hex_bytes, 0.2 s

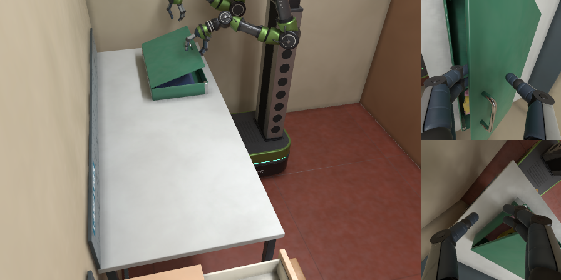R -204 961 2307, 0 100 0, 88 0 -47, 42, tips 0 -31 146, 12 29 147, -12 29 147. L -87 970 1883, -49 86 -12, -84 -51 -21, 54, tips 0 35 146, 12 -36 146, -12 -36 147. Base. Camera 1953, 0 65 76, 100 -1 0

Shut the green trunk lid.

800800800800800800A938008008008008008008008008007FE79F86A7F37FD7FE8E28008008008008008008007E4801800800800
